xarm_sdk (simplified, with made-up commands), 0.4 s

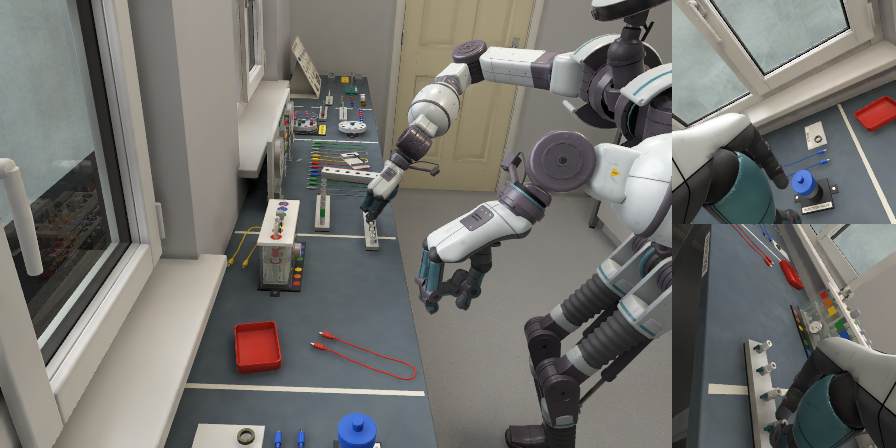R 658 -134 46, 28 -11 -95, 53 85 5, 0, tips 22 43 153, 25 69 155, 9 53 85. L 525 626 308, 0 1 -100, -93 -38 0, 15, tips 22 -34 153, 23 -83 155, 9 -54 93. Base. Camera 643 1279 777, 8 -88 -48, -99 -11 4
right.set_servo_cartesian([658.0, -133.8, 45.6, 176.7, 17.5, 147.1])
right.set_gripper_position(0)
right.move_thumb(21.6, 42.9, 153.2)
right.move_index(24.6, 69.3, 154.9)
right.move_middle(9.0, 53.4, 84.7)
left.set_servo_cartesian([524.8, 625.8, 307.6, -179.7, 0.3, -67.8])
left.set_gripper_position(104)
left.move_thumb(21.5, -33.7, 153.1)
left.move_index(23.0, -82.9, 155.1)
left.move_middle(8.6, -54.3, 92.8)
base.move(0.0, 0.0, 0.0)

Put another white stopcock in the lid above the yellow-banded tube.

right.set_servo_cartesian([660.3, -130.1, 75.1, 176.7, 17.5, 147.1])
right.move_thumb(21.9, 47.2, 152.2)
right.move_index(25.3, 64.5, 153.5)
right.move_middle(8.9, 53.9, 84.0)
left.set_servo_cartesian([524.8, 625.8, 307.5, -179.7, 0.3, -67.8])
left.set_gripper_position(103)
left.move_thumb(21.2, -33.3, 153.1)
left.move_index(23.1, -83.0, 155.0)
left.move_middle(8.6, -54.2, 92.8)
base.move(-0.2, 0.0, 0.0)
